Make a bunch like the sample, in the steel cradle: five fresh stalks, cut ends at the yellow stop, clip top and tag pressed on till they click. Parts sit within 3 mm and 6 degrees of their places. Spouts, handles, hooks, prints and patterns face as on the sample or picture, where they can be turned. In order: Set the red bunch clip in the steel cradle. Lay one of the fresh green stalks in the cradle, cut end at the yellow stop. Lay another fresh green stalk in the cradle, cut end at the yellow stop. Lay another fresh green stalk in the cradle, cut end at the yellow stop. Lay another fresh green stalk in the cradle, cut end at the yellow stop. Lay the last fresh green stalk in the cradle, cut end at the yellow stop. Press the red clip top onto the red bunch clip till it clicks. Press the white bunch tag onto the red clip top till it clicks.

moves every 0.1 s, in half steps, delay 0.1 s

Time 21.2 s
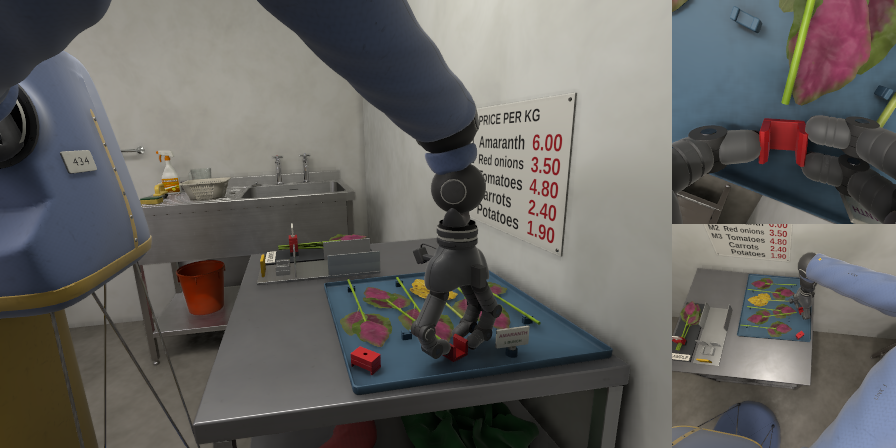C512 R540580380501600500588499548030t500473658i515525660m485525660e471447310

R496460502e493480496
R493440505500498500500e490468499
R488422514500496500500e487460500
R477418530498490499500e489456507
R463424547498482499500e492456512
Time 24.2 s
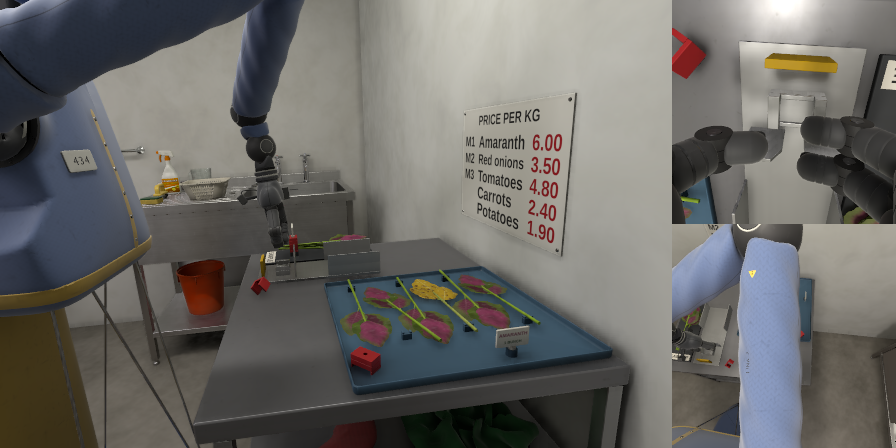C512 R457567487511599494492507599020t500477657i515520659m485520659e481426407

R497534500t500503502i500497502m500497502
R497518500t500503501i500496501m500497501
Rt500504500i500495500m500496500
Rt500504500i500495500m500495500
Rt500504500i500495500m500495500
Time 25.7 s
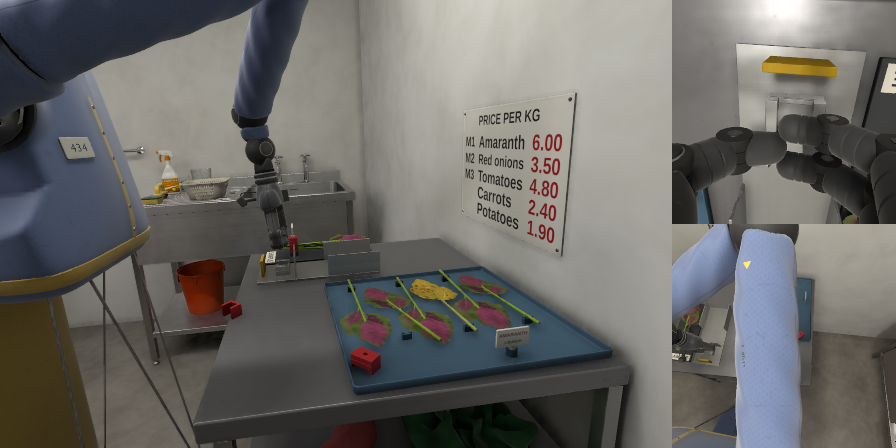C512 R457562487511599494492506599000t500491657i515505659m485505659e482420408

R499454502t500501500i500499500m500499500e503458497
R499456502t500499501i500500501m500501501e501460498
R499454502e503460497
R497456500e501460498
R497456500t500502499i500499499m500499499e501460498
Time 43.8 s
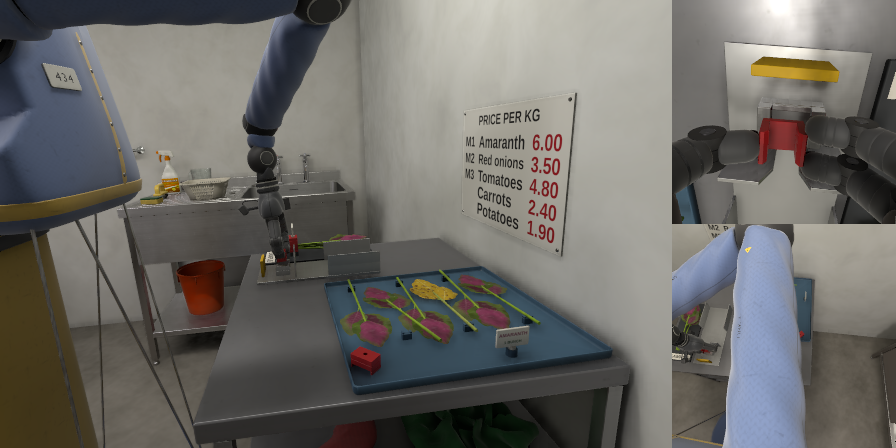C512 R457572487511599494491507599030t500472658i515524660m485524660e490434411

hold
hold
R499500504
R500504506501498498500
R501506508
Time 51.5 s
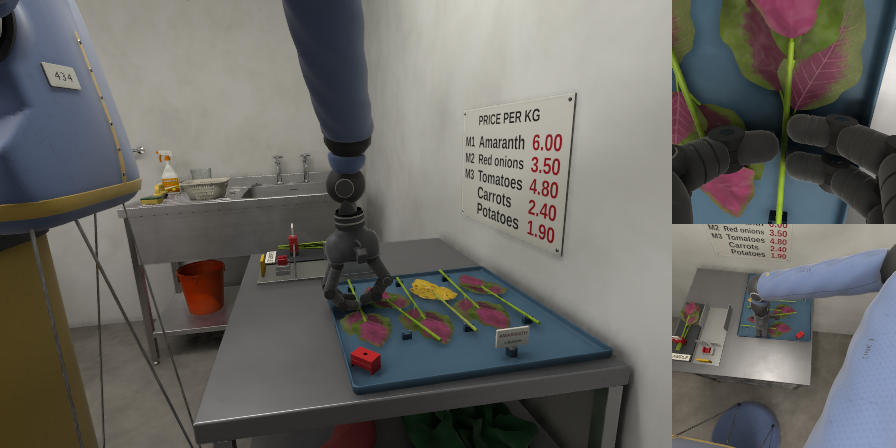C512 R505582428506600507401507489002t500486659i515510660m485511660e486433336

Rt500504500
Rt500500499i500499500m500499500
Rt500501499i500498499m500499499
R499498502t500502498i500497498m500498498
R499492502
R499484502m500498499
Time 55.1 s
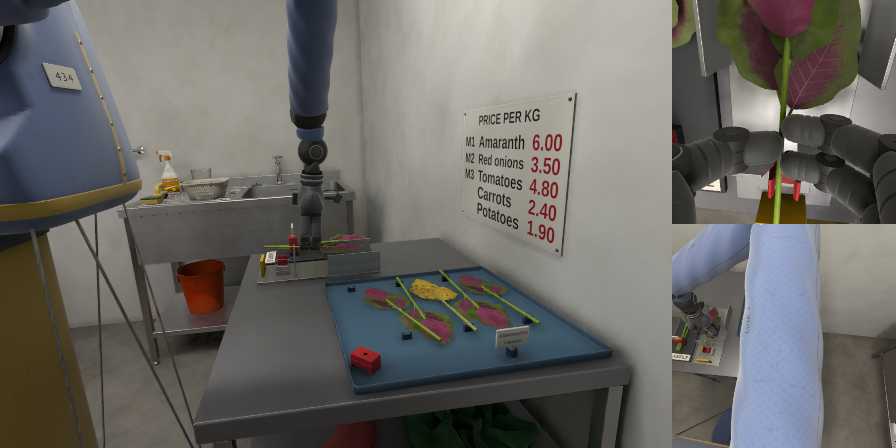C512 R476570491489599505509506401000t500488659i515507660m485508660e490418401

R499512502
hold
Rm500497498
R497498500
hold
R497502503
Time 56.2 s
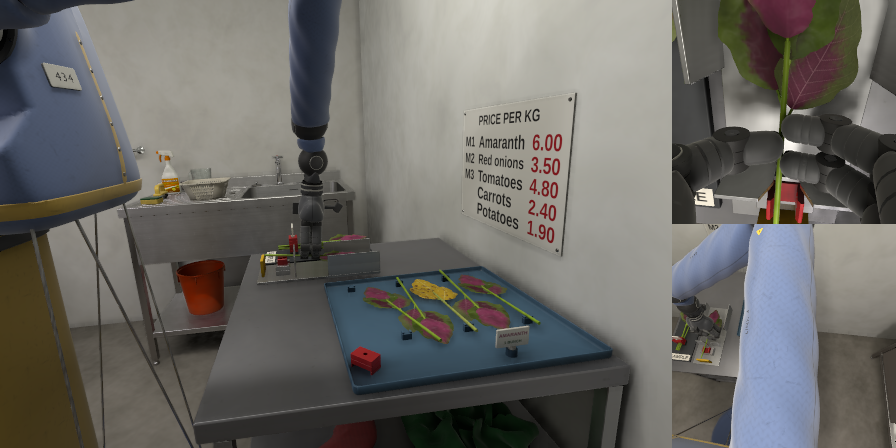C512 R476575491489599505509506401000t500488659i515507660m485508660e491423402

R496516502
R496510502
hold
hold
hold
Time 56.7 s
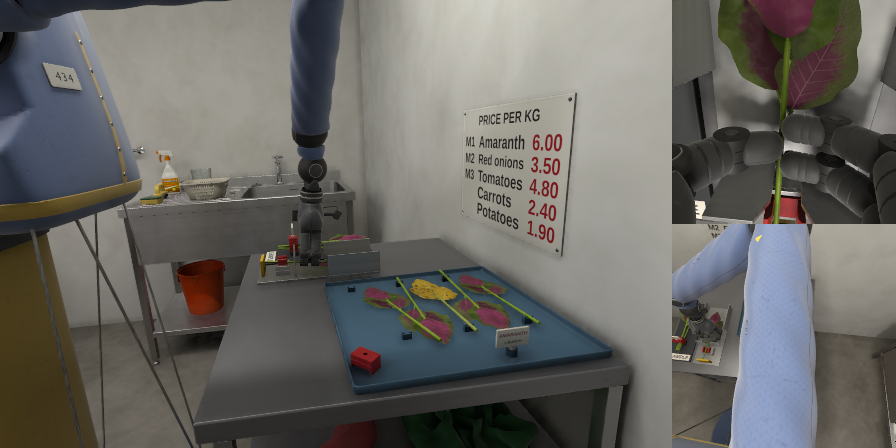C512 R475579491489599505509506401000t500488659i515507660m485508660e491425403

Rt500501499i500499499m500498499
Rt500500501i500499500m500499500
Rt500498500i500502500m500502500
Rt500497500i500503500m500503500
Rt500495500i500506500m500506500
Rt500488500i500514500m500513500
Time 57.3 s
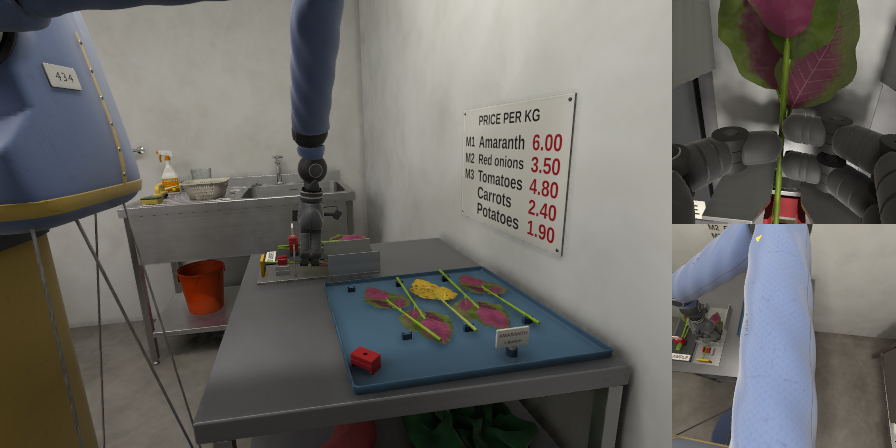C512 R476579491489599505509506401002t500486659i515509660m485510660e491425403

Rt500491500
hold
hold
hold
hold
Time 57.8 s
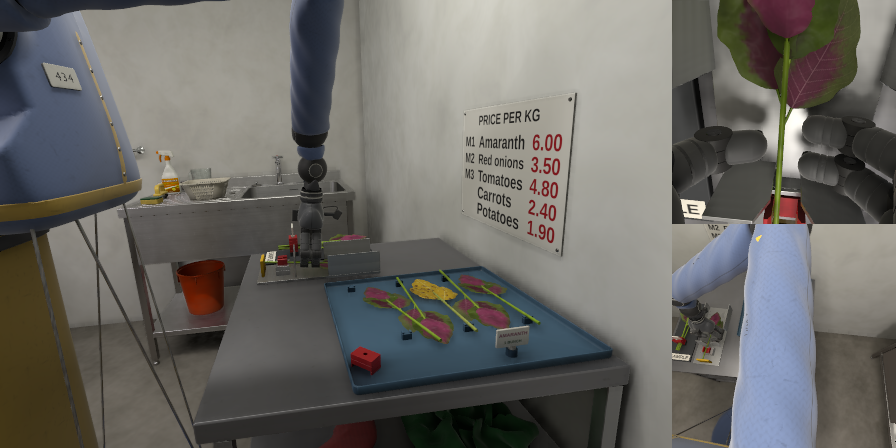C512 R476579491489599505509506401024t500476659i515523660m485522660e491425403

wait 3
R499490502
R499478502
R501462498500502500500
R505448497500504500500e496460486
R519438487497510500500
R535436477496516499500
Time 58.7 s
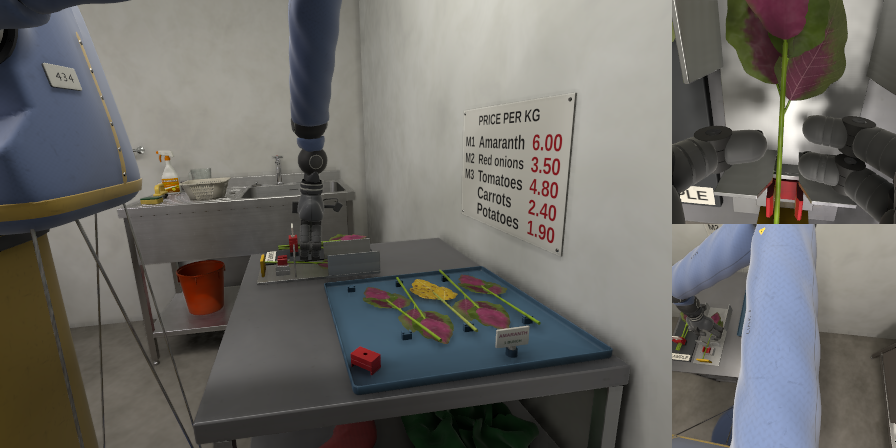C512 R477570491490599506506506400024t500476659i515523660m485522660e490417399

R557448464494524500500
R574464456494532500500
R587480448493536502500
R593490443492538501500
R593496443493538499500
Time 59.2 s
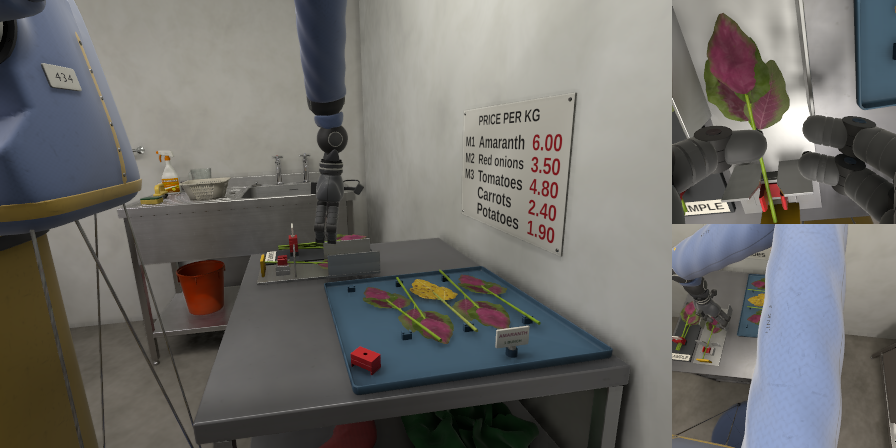C512 R495560479490599503480501402024t500476659i515523660m485522660e491413386

R595496441491540498500e503508466
R593498443491540498500e502508473
R596498443491540498500e502512476
R595500441494538498500e502516476
R596498443493538496500e503518481
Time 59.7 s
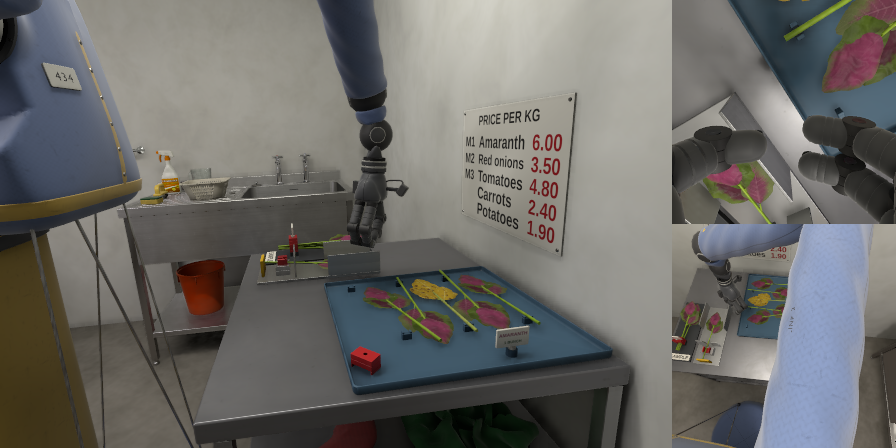C512 R521560462491600500446495416024t500476659i515523660m485522660e491415377

R595498441493538496500e505526488
R595498441493540496500e505528494
R595498441493540496500e504526498
R595498441493540496500e505528507
R593500443493538496500
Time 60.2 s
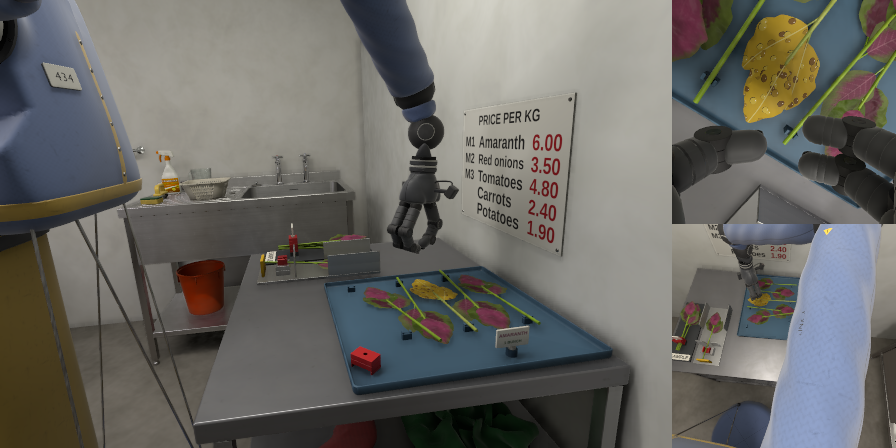C512 R547560446492600498420492441024t500476659i515523660m485522660e492420374

R592502444493538496500
R592508447494538495500e507562516
R587520448494538495500e507578522
R574538453494536495500
R562546461494532495500
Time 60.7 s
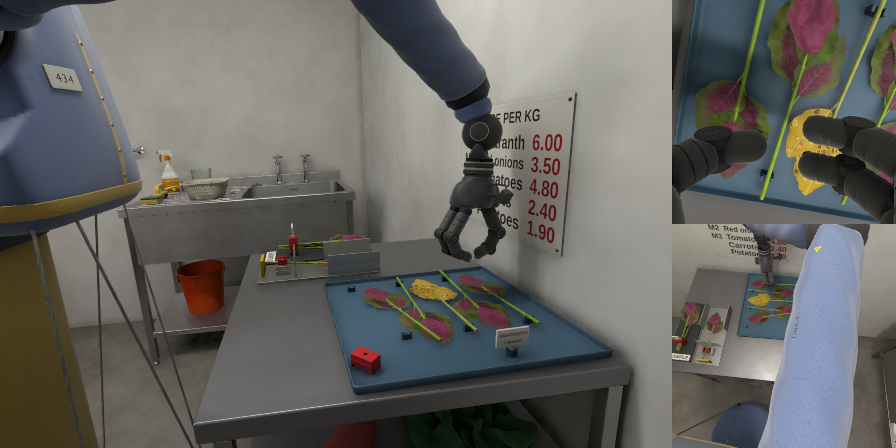C512 R571563430492600495404491473024t500476659i515523660m485522660e494434379

R543550474494522495500
R530544483495516496500
R514532493
R508520496498504499500t500497500
Rt500496500
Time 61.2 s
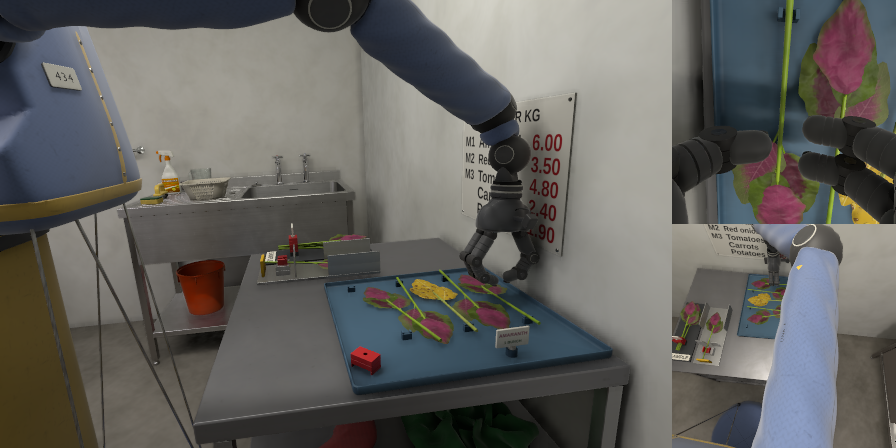C512 R579574425496600494401495489021t500479658i515523660m485522660e494444383

R506508500t500495500
R504504498t500494501
Rt500493501
Rt500500501i500496500m500496500
R502506494498498512500t500503501i500495500m500495500
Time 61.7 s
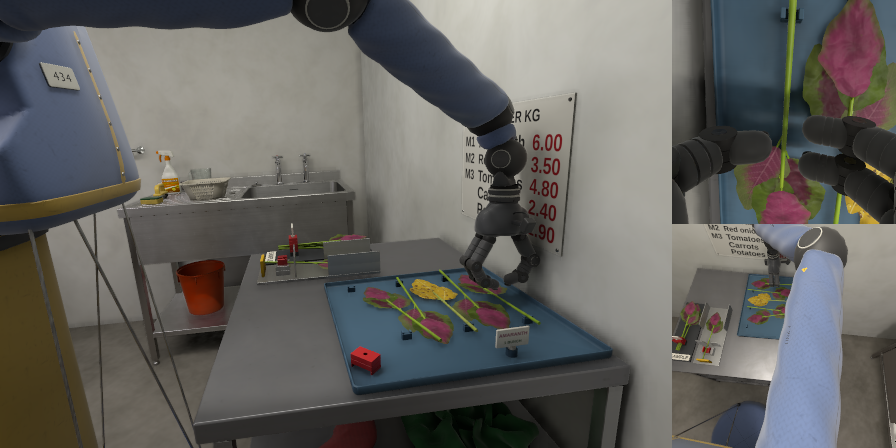C512 R580575425499600494401498490021t500480658i515523660m485522660e494444381

R501512490i500495500m500495500
R498526490t500502500i500495500m500495500
R495534493499500510500t500502500i500495500m500495500
R495530496t500502500i500495500m500495500
R494522500t500502500i500495500m500495500
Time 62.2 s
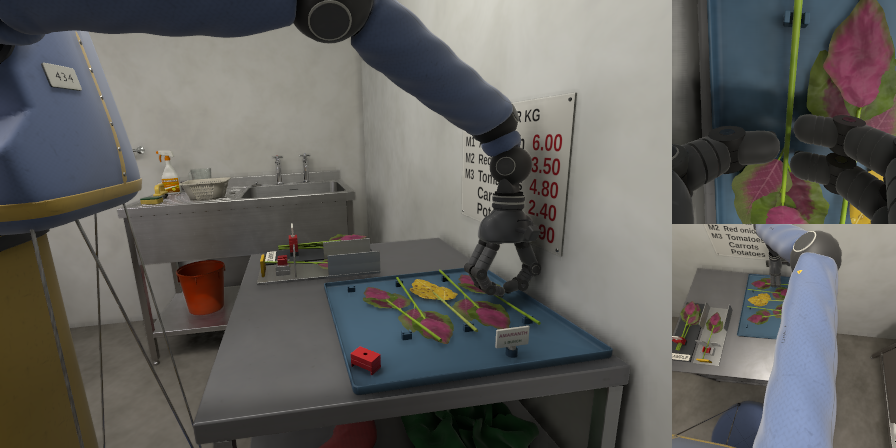C512 R580580423495600494401495489007t500486658i515515660m485514660e494450385

R495508503t500503500i500495500m500495500
Rt500503500i500499500m500499500
Rt500504500i500501500m500501500
Rt500499500i500499500m500499500
Rt500500499i500498499m500497499
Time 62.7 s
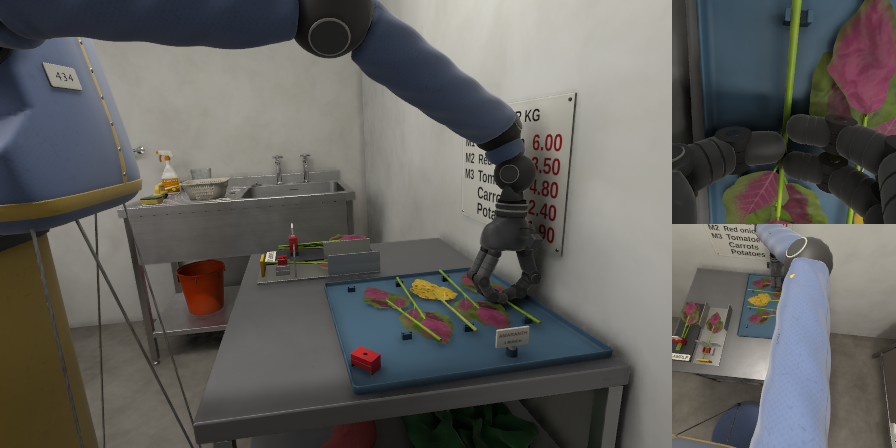C512 R581582423493600494401493489000t500490658i515511660m485511660e493451387

Ri500497500
Rt500501499
R496496502i500498500
R497488503t500502499
R497470503
R493450505i500498499
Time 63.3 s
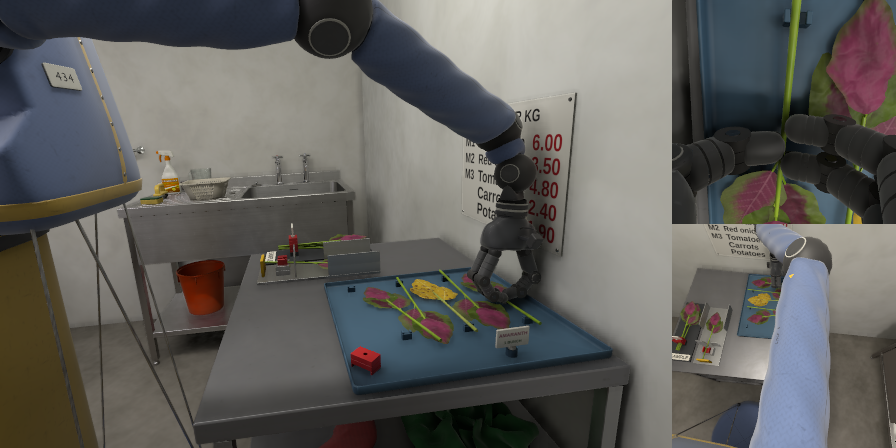C512 R581581423493600494401492489000t500489658i515510660m485509659e493449386

R484430507500506500500i500498499
R471420515498516499500
R452424525498526499500
R436438538501532498500
R421460546501536498500e498478459
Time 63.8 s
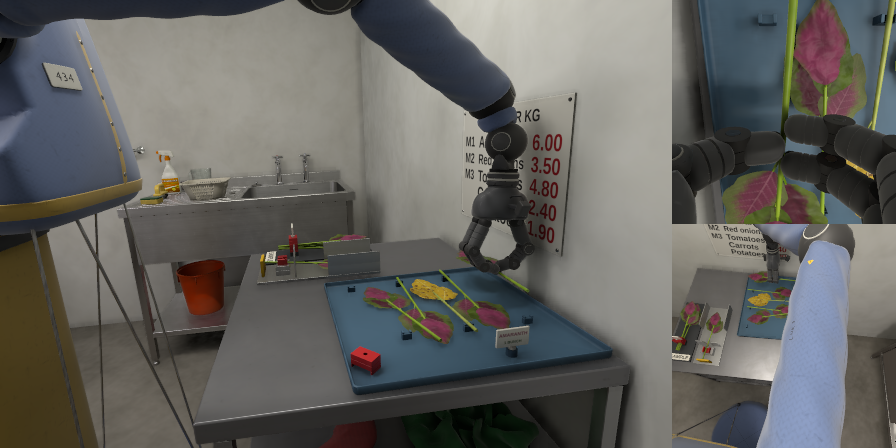C512 R574564427494600494400494503000t500489658i515509660m485509660e493436374

R412478554500540500500
R407490557500540500500
R405500556500540500500e497516476
R405496556502540501500e498494487
R405496556502540501500e498492499
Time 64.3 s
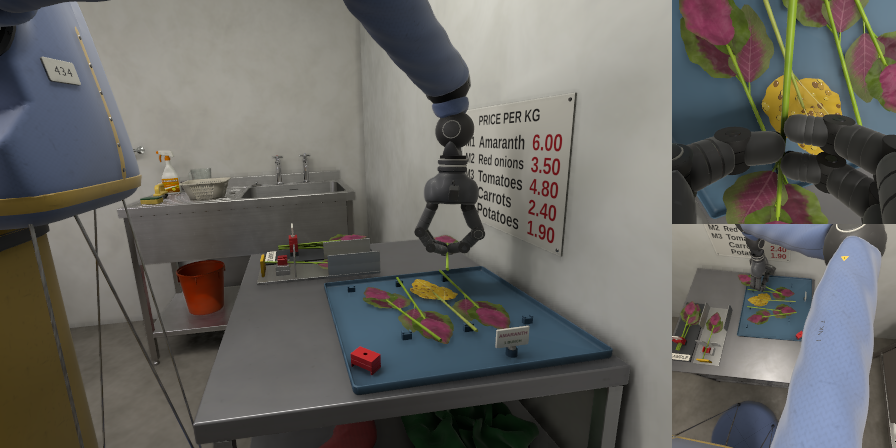C512 R551560441495600497407496538000t500489658i515509660m485509660e493433365

R405492559502540501500e500498497
R404498557500538503500e501496508
R405496556500540503500e501496514
R405498556500540500500e502512507
R405498556500540500500e502526510
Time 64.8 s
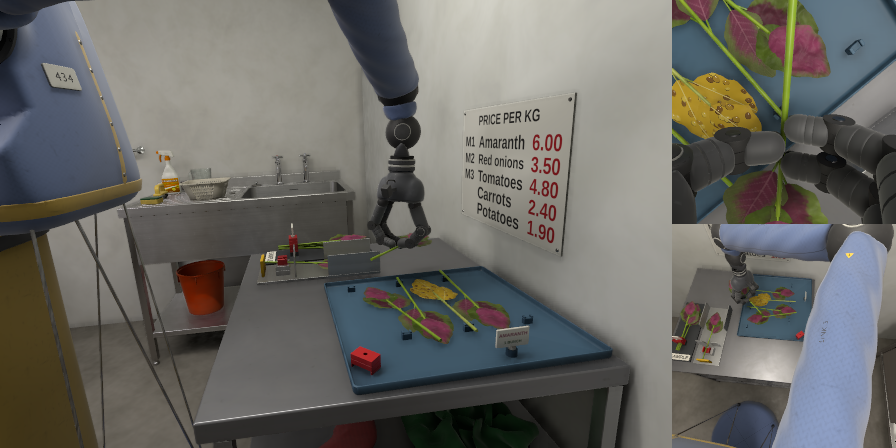C512 R526559456494600499427496569000t500489658i515509660m485509660e493432365

R407498557500540503500e504528511
R407498557500540503500e504522517
R407496557502538501500e503492531
R405498556500538503500e503496534
R408496556500540503500e503516531
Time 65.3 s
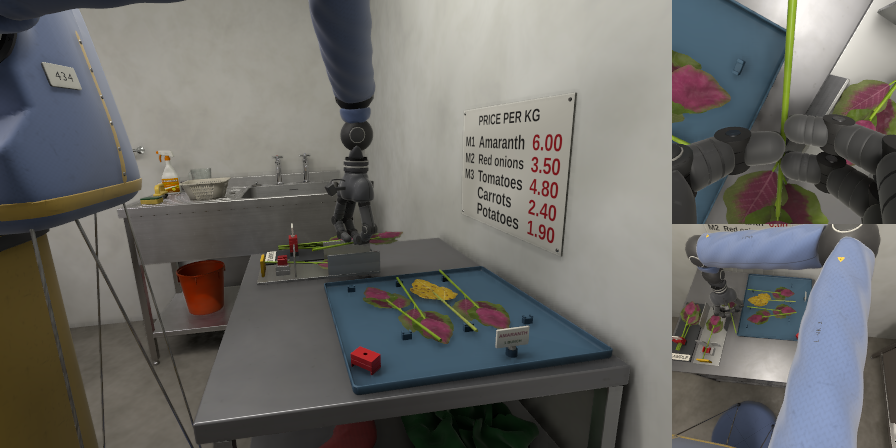C512 R502559471494600502456496590000t500489658i515509660m485509660e493433372

R405498556500540503500e504530529
R409500554500538503500e503528537
R420510548500532503500
R438522539502526501500
R461538524502516501500
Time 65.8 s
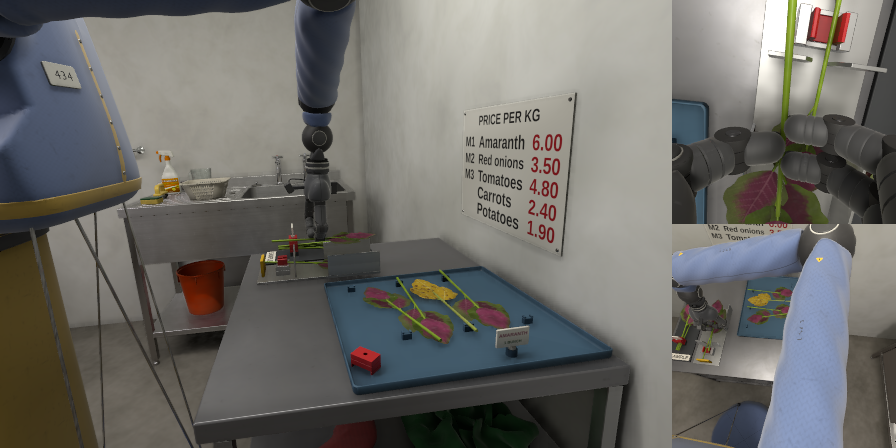C512 R480561484494600504488495599000t500489658i515509660m485509660e494441381

R482546511500508500500
R495540503
R499526502
R499512502
hold
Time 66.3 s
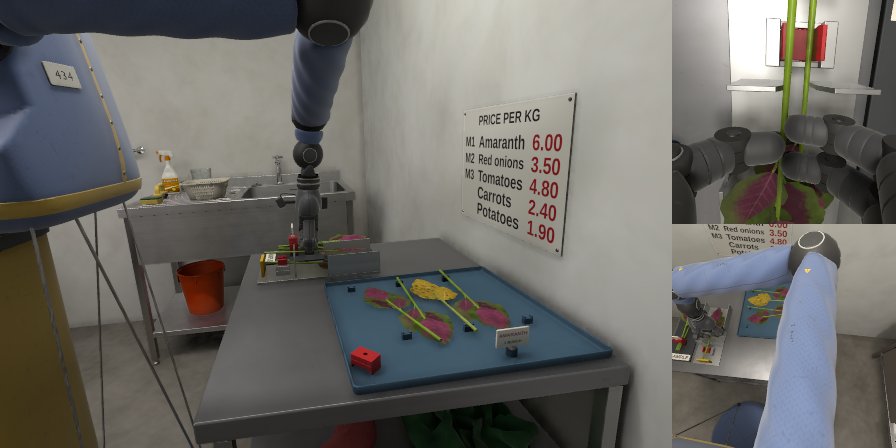C512 R476571486494600505494495600000t500489658i515509660m485509660e494448383

hold
hold
R497500503502500501500i500497498m500499500
R498504506
R496510507
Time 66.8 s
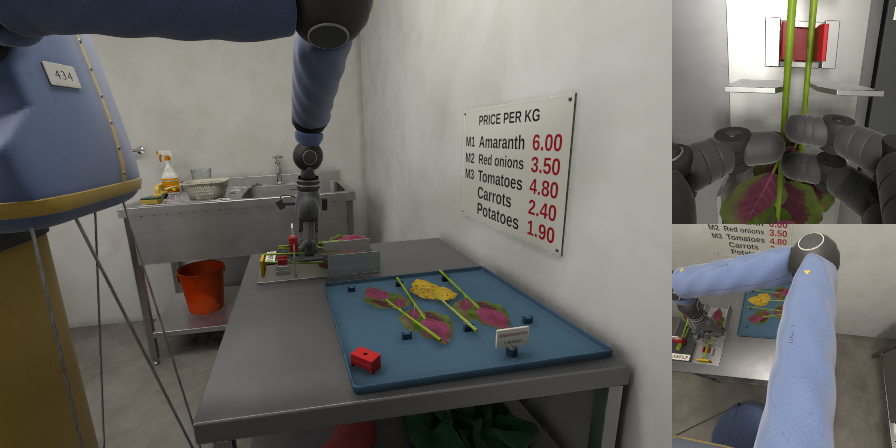C512 R476571487493600505494494600000t500489658i515509659m485509660e493449383

R496516507
R495520506
R495520503
R494516500
R494508500
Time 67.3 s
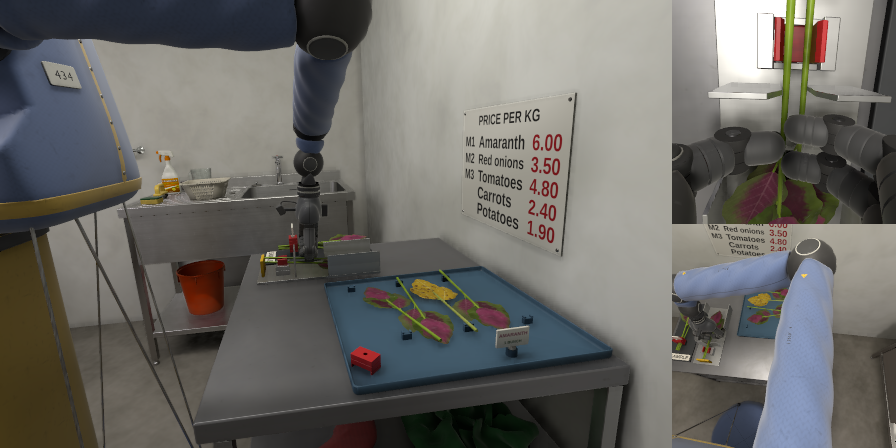C512 R476576488493600505494494600000t500489658i515509659m485509660e493453384

R497502500
R499500502e501496496
hold
hold
R499498502500500500500i500498499
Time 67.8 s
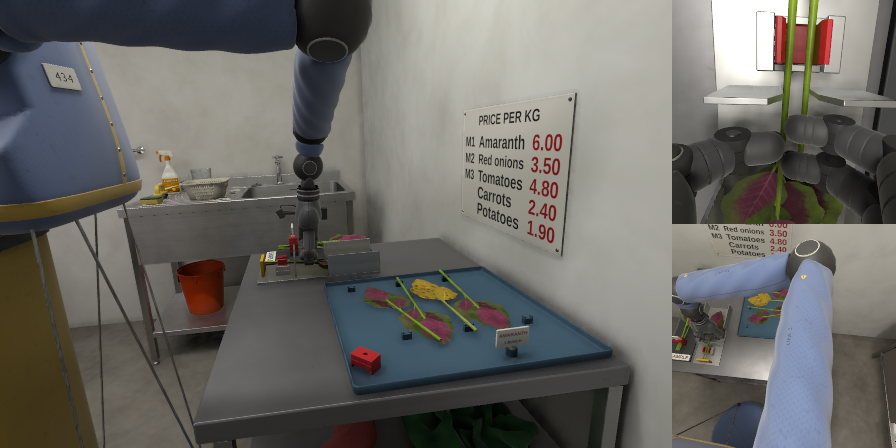C512 R475577488493600506494494600000t500489658i515509659m485508660e493452384

Rt500501500i500499500
Rt500499500i500501500m500501500
R496498502t500497500i500502500m500502500
Rt500496500i500504500m500504500
Rt500493500i500507500m500508500
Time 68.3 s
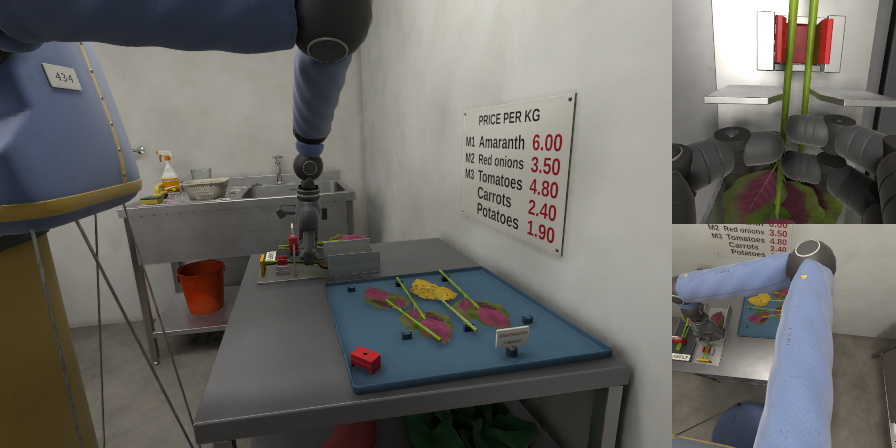C512 R475577488493600506494494600000t500487658i515511659m485510660e493453384

R499498502t500490500i500511500m500512500
hold
Rt500495500
hold
hold
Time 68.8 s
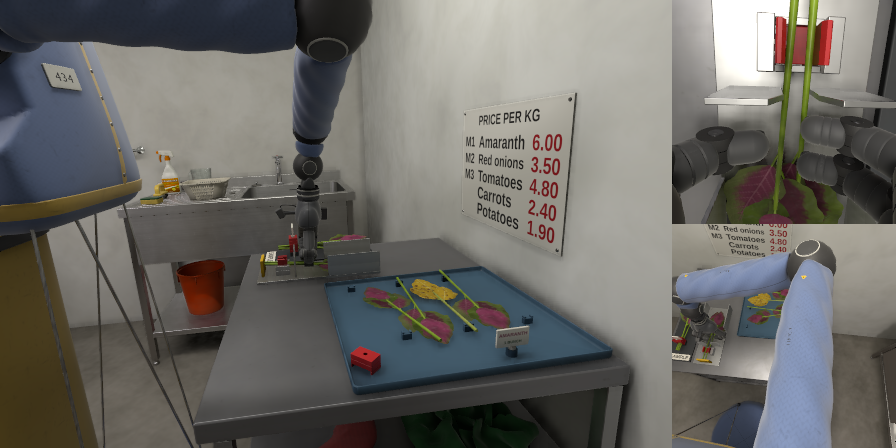C512 R475577488493600506494494600023t500477658i515522659m485522660e493453384

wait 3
R499486502
R500470500500498500500
R511450493500490500500
R524438487501482498500
R542436475501474498500
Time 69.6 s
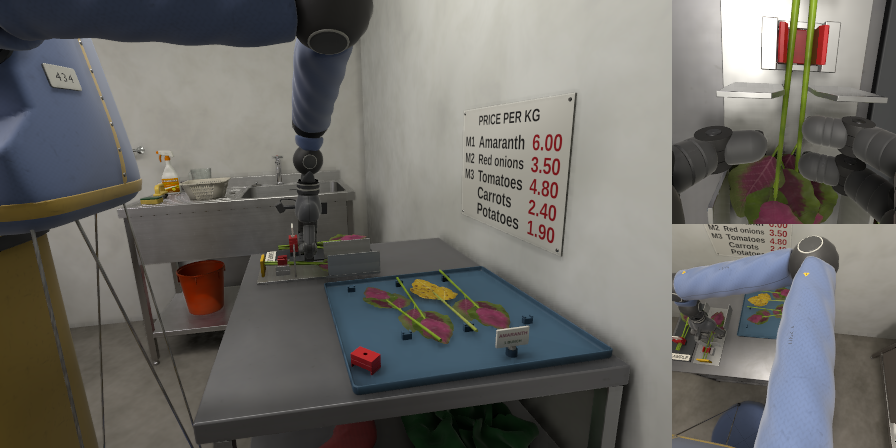C512 R477570486493600506489493599024t500476658i515522659m485522660e494446381

R554448467501466498500e500442466
R566466462503462497500
R575480458503460497500
R574494456501460498500
R580496455503462497500
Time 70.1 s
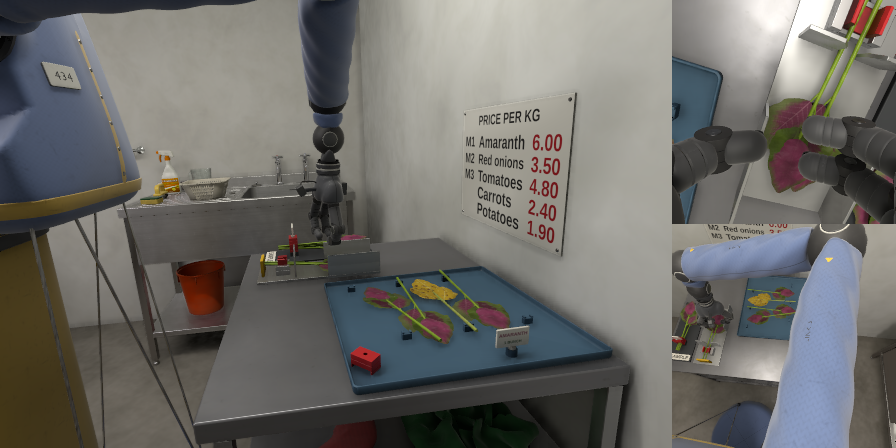C512 R494560477493600506458492590024t500476658i515522659m485522660e493435371

R581498454503462497500e496478471
R580498452503460497500e496476473
R579498454503460497500e496476483
R576500457503460497500
R579498454503460497500
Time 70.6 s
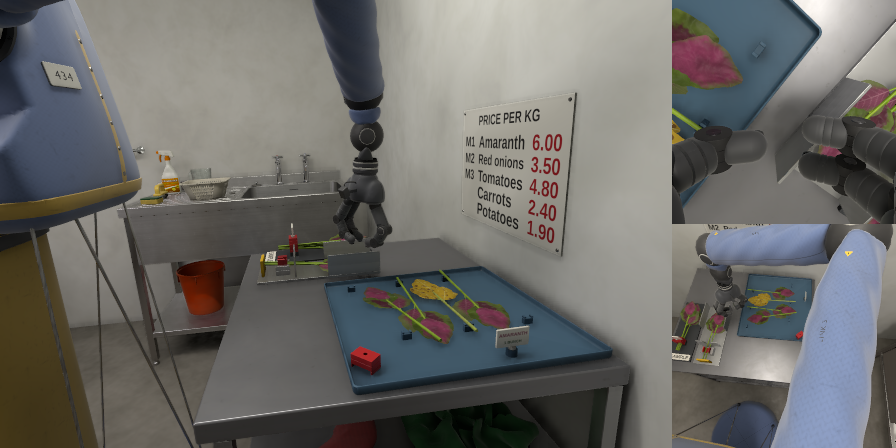C512 R515560464493600506428491569024t500476658i515522659m485522660e492428365

R579496454503462497500
R580500452503462497500
R579498454503460497500
R577496455503460497500e499482510
R577498455503462497500
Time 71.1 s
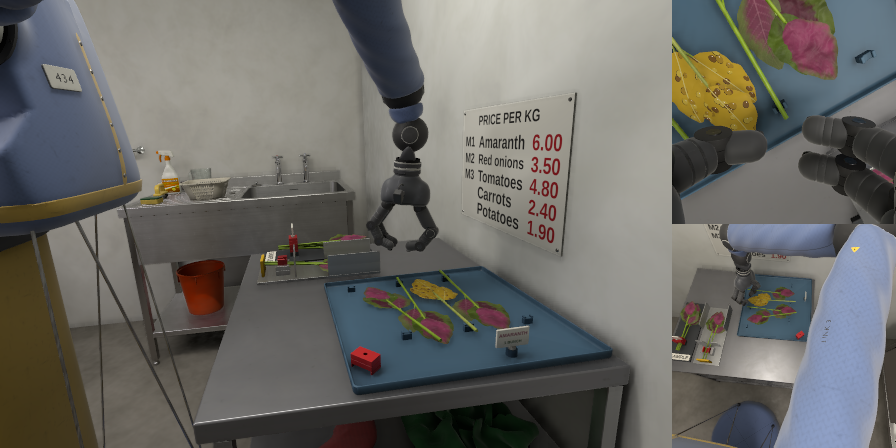C512 R537560451492599506408490538024t500476658i515522659m485522660e492424364

R577504455501462496500
R574514456504460495500
R569526462504460495500e506530521
R562542464503462497500e507550522
R546552474501470496500e507556522
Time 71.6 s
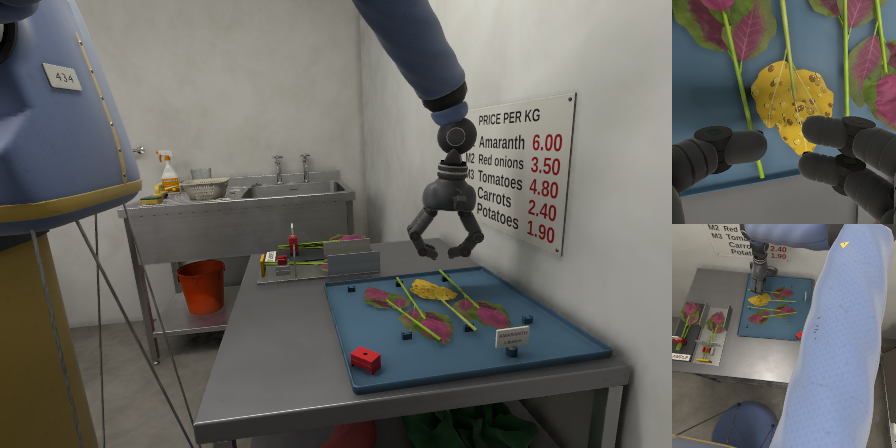C512 R557564439492599506400491503024t500476658i515522659m485522660e493428368

R535554480501478496500e506558521
R516540493e503552515
R503526500500496497500e500546506
R496510502
R497500500
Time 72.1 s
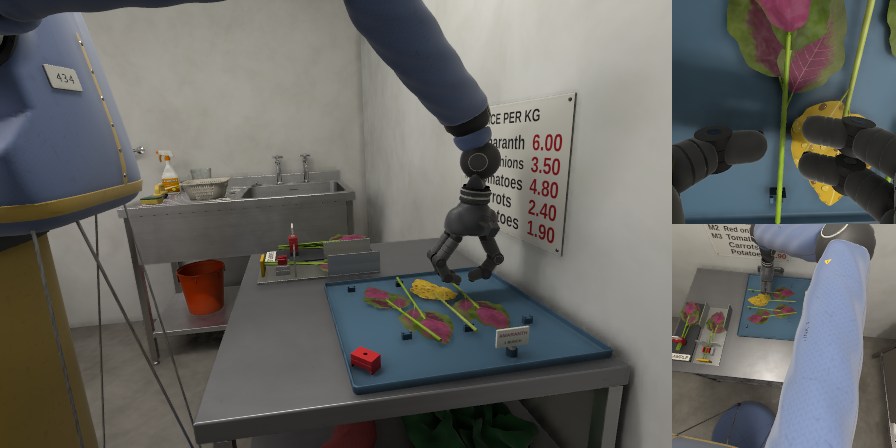C512 R564576435492600506401493489024t500476658i515522659m485522660e493437369

R496500502500500500500
hold
hold
R497504500t500505500i500497500m500496500
R496512499t500506500i500496500m500495500
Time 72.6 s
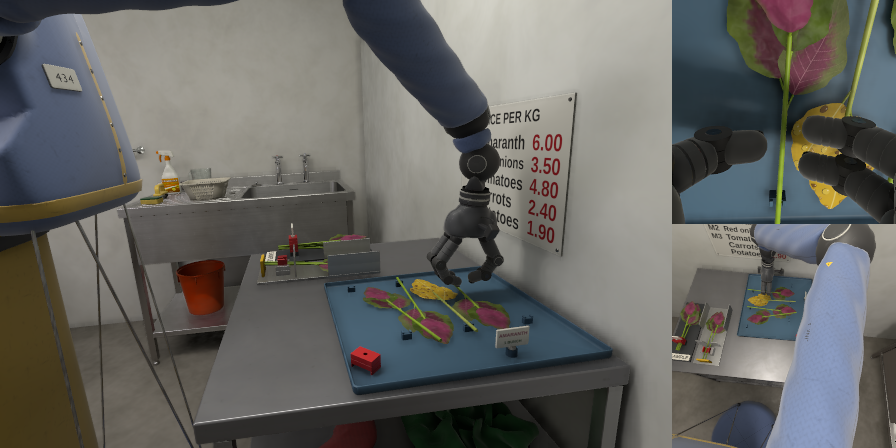C512 R564576435492600506401493489024t500476658i515522659m485522660e493438369

R494522498498500499500
R496526499t500503500i500496500m500495500
R497522500t500503500i500496500m500495500
R499516502i500496500m500495500
Rt500503500i500496500m500495500
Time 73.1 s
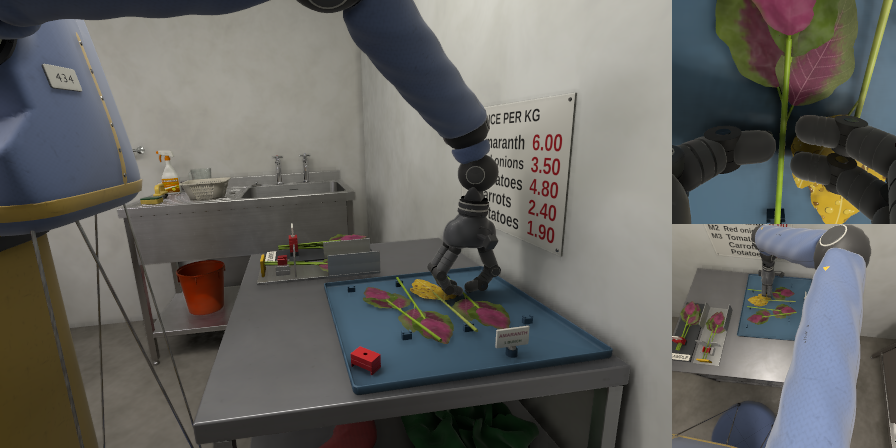C512 R563582434493600505401493489010t500483659i515516659m485514660e493442370

Rt500504500i500496500m500495500
Rt500504500i500496501m500495500
Rt500504500i500496501m500496500
Rt500499500i500495500m500501500
Rt500500499i500500499m500499499
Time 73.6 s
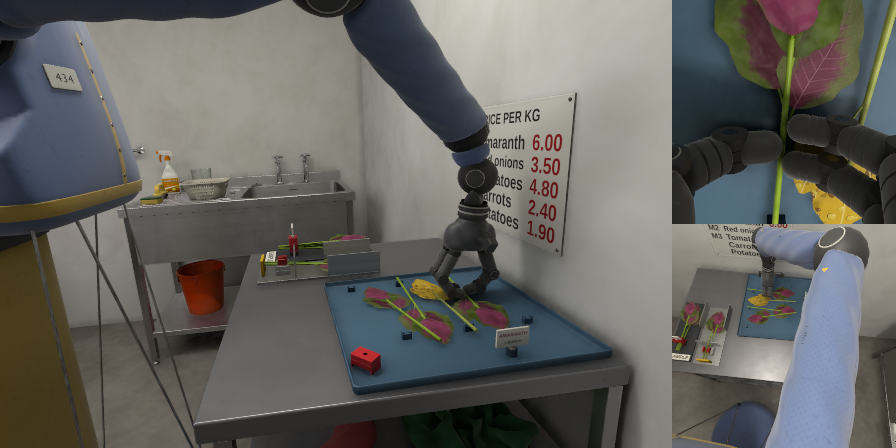C512 R563583434493600505401494489000t500487659i515510660m485510661e493442370

Rt500502498i500499499m500497498
R497494500t500504498i500500499
R496488502i500499499
R497470503i500498499
R497454503m500497499
R489436507498494499500
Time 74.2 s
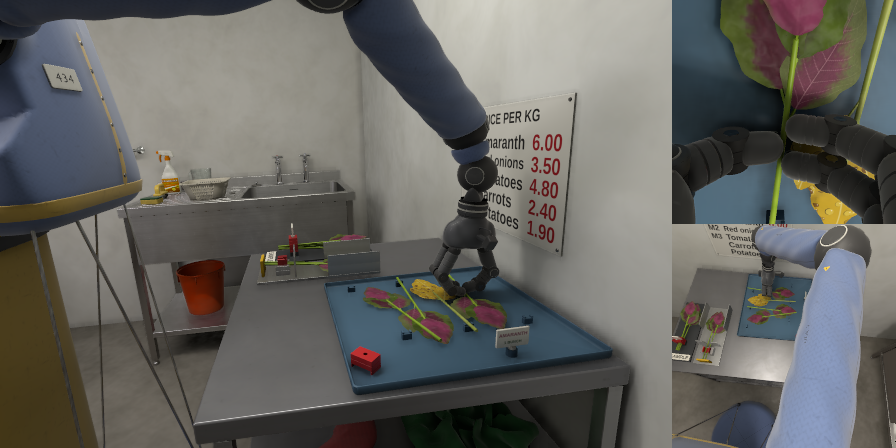C512 R563579434493600505401494489000t500488658i515510660m485509660e493439369

R480426512498488499500
R465426520500478500500
R451436529500470500500
R438454539498464499500
R430470545498462499500e497460516
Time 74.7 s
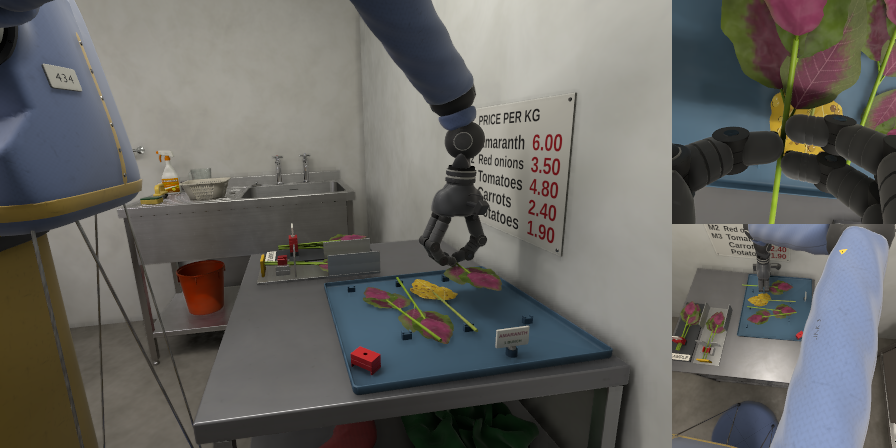C512 R555562439494600504404495471000t500488658i515510660m485509660e492424366

R424484549500460500500e497466519
R422492549500460500500
R418498551500460500500
R419496552501460498500
R420496550500460500500
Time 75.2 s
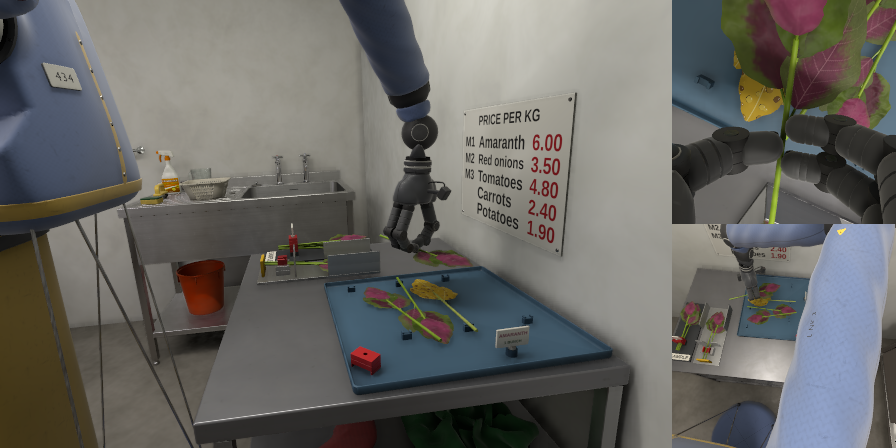C512 R535560452495600501421496439000t500488658i515510660m485509660e491416371

R419496549500460500500
R418498551500462500500e499486541
R416498552500460500500e498484546
R420496550500460500500e497484547
R420498550500462500500
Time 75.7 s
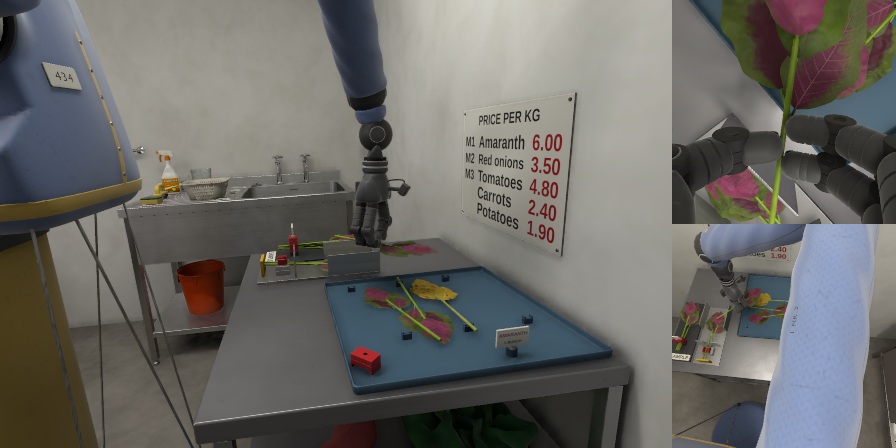C512 R514560465496600499449497414000t500488658i515510660m485509660e490410382

R418498551499462502500
R420498550499460502500
R420496550499460502500
R419498552502460501500
R419498552500462503500e491490560
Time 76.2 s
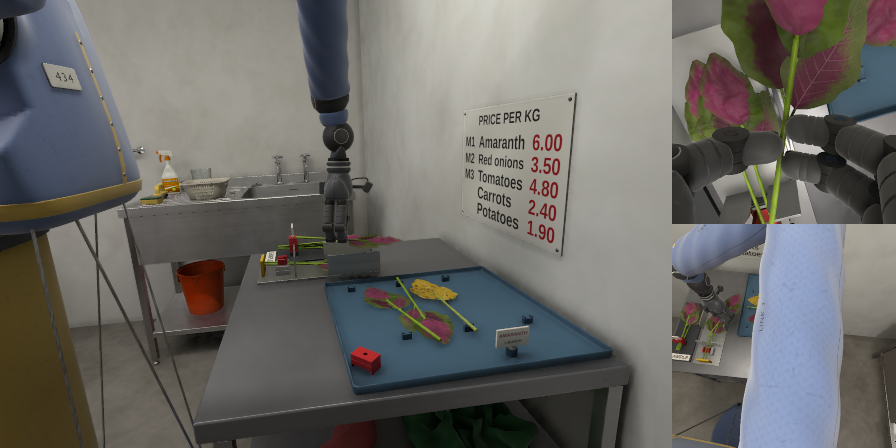C512 R493560478496600497483496402000t500488658i515510660m485509660e489407397

R424502546499464502500e488492566
R435512539499468502500e491504560
R450526531500476500500
R470538519502486501500
R485546508502494501500
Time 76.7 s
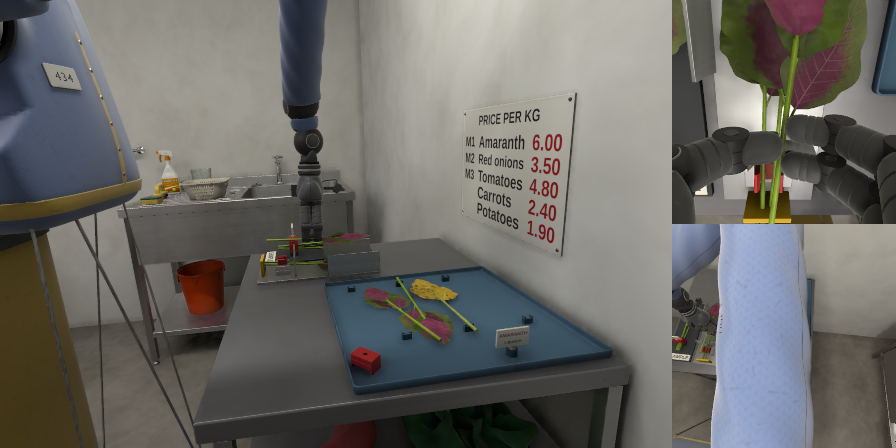C512 R477564489497600495511495401000t500488658i515510660m485509660e487409410

R495538503500498500500
R497524500
R500510500
hold
hold
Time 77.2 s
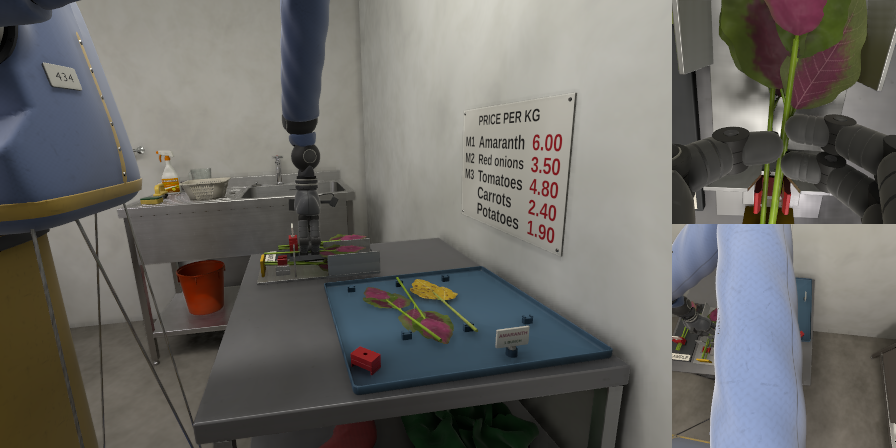C512 R476571489496600495512496401000t500488658i515510660m485509660e487414412

hold
R499502504500494500500
R498508509500490500500t500502499i500497498e505524497
R498514509500490500500e509540492
R496520505e510542488
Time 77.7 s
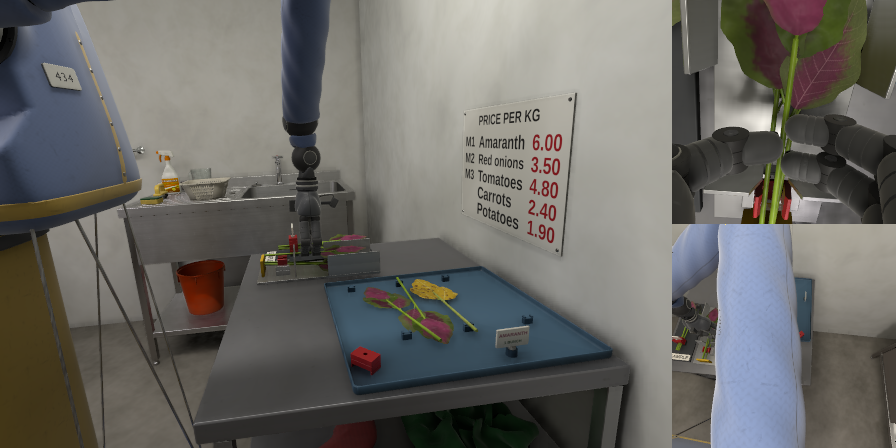C512 R476573490496600495518496402000t500488658i515510659m485509660e488418412

R496518502
R493516502
hold
hold
hold
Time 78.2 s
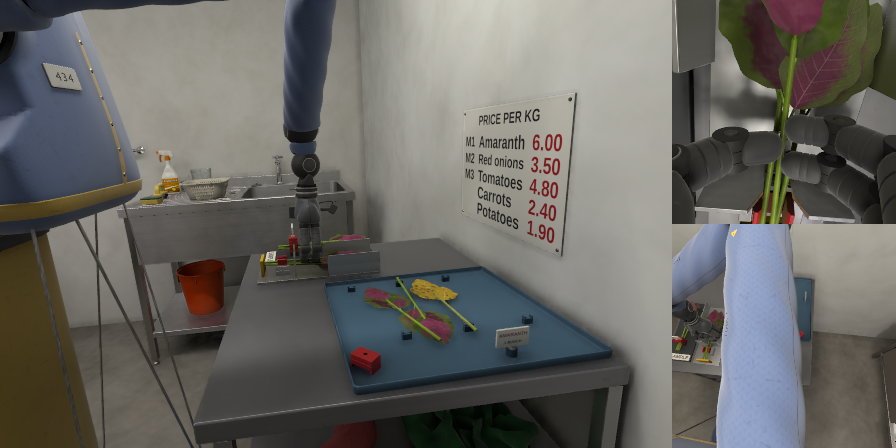C512 R476577490497600495518496402000t500488658i515510659m485509660e489422412

hold
Ri500498499m500498499
Rt500501500i500499500m500499500
Rt500499500i500501500m500501500
Rt500498500i500502500m500502500
Rt500496500i500504500m500504500
Rt500495500i500505500m500505500
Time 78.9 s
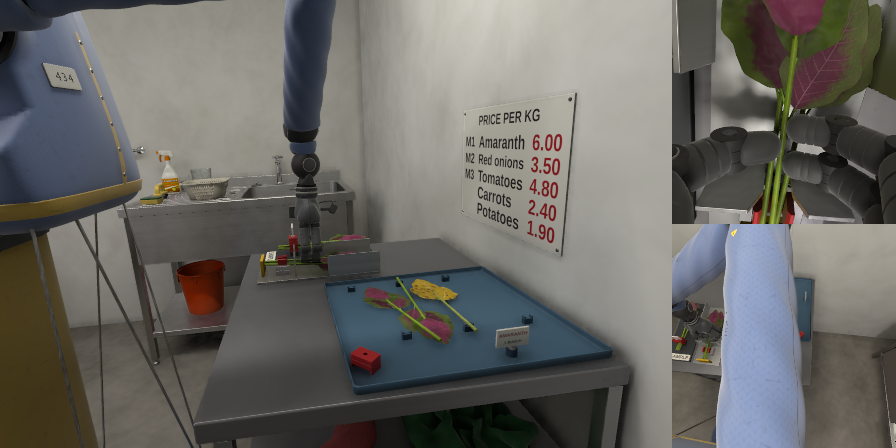C512 R476577490497600495518496402004t500485659i515512660m485511660e489422412

Rt500491500i500510500m500512500
hold
hold
hold
hold
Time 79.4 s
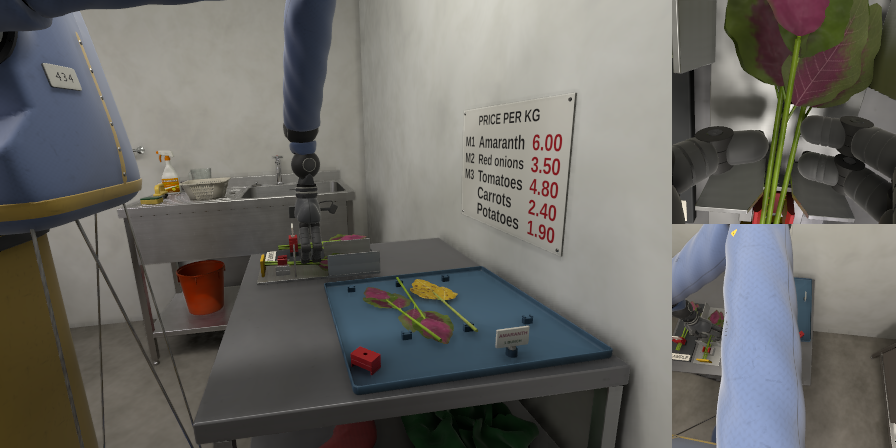C512 R476577490497600495518496402024t500476659i515522660m485523660e489422412

hold
Ri500501501
hold
Ri500501500
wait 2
R500488500
R500474497500502500500
R506456490501508498500
R512444479500516497500
R524440463500524497500
